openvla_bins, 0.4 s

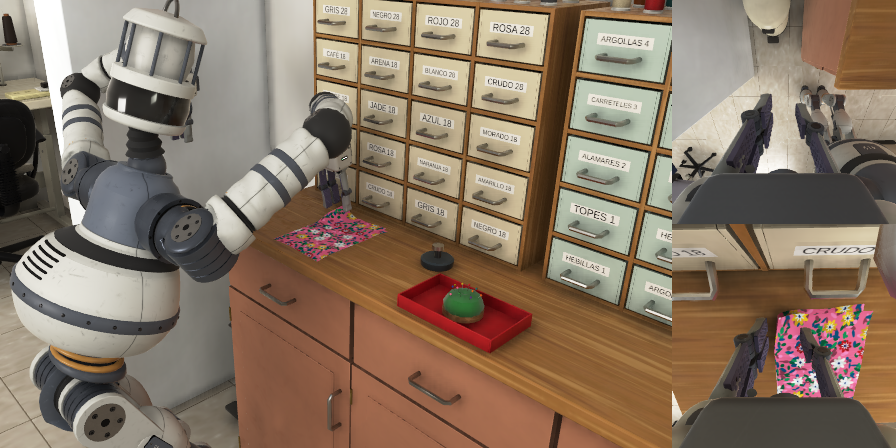R 7 -54 1519, 13 86 49, 66 29 -69, 41. L -374 -223 1587, 0 92 40, 68 30 -67, 30. Camera 1462, 0 -92 -40

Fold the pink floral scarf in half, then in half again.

130 139 136 130 128 128 88 128 128 128 128 128 128 63
